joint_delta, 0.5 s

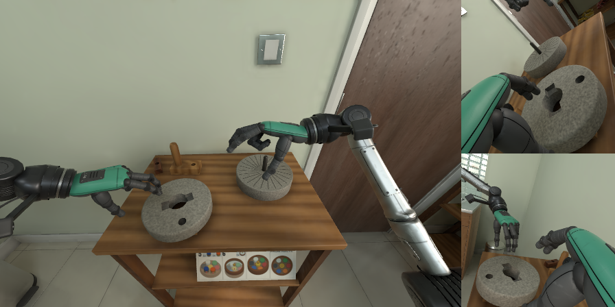R joints 54 22 -22 101 100 -80 -19, 463 6 215, -28 59 -76, 26 80 53, 89, tips 15 -5 124, 24 99 126, 6 99 125, -10 40 66, -21 39 60. L joints 59 112 -61 128 151 -35 -74, 402 286 111, 22 -26 -94, -52 79 -34, 90, tips 15 6 124, 24 -99 125, 6 -100 125, -10 -40 66, -22 -39 60. Torso joints 193. Base. Camera 175 12 437, 81 11 -57, 12 -99 -2

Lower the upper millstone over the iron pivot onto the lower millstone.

R584396388338471445268501t500500500i500499500m500501500r500500501l500500500 L499501500498500495500501t500501500i500500500m500500499r500500499l500500499 B500500500
